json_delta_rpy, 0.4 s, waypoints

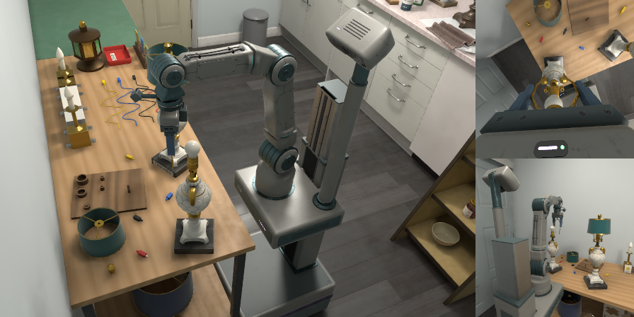R 464 56 446, 0 0 -100, -37 -93 0, 84. Base. Camera 708 940 1204, -34 -66 -67, -91 41 5

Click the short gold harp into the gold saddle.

{"arm": {"position": {"x": -42.8, "y": 25.6, "z": 5.8}, "rotation": {"roll": 0.3, "pitch": 0.2, "yaw": -0.1}, "grip": 0.71}}
